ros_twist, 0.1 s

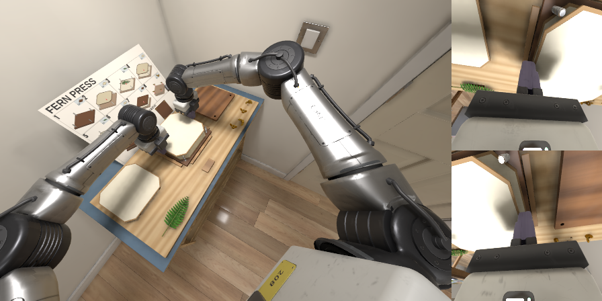R 659 -220 95, 1 -1 -100, 36 -93 1, 0. L 586 -33 93, -1 1 -100, 36 -93 -2, 0. Base. Camera 210 -43 604, 36 -31 -88, -65 -76 0

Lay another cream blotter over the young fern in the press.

right_twist: {linear: {x: 0.007, y: -0.010, z: 0.001}, angular: {x: 0.00, y: 0.00, z: 0.00}}
right_gripper: {position: 0.000}
left_twist: {linear: {x: 0.006, y: -0.010, z: 0.001}, angular: {x: 0.00, y: 0.00, z: 0.00}}
left_gripper: {position: 0.000}
cmd_vel: {linear: {x: 0.000, y: 0.000}, angular: {z: 0.00}}
